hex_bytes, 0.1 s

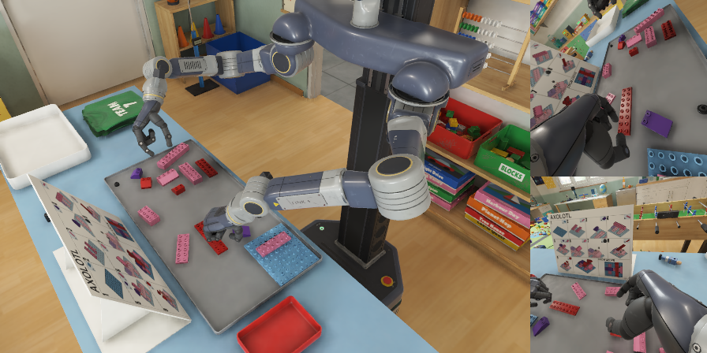R -332 700 920, 46 73 -51, -80 10 -59, 26, tips 15 19 124, 15 75 125, 6 44 74, -10 40 66, -21 39 60. L -137 820 680, 1 100 0, 91 -1 -41, 11, tips 17 -28 106, 17 -66 108, 6 -43 74, -10 -40 66, -21 -39 59. Base. Camera 1649, -3 67 74, 100 4 0

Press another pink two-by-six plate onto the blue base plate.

7FC8017FE800800800BBC8008008008008008008008008008008008008008008007BB7397F47F4807721E18800800800800800800800800800800800800800800800800800800
